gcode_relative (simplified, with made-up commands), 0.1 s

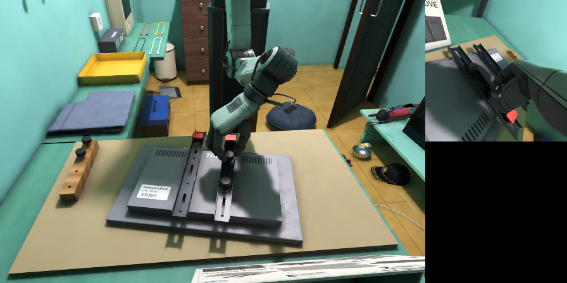R 568 71 105, 0 0 -100, 45 -90 0, 19, tips 19 36 148, 31 75 150, 8 74 149, -13 52 68. Base. Camera 1128 142 595, -76 -16 -62, -20 98 -1

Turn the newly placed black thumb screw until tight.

G91 G1 X0.1 Y-0.5 Z-0.9 A-0.2 B0.0 C7.5 S20.3
M100 (thumb) -0.1 -1.4 -0.8
M100 (middle) -0.1 2.3 0.0
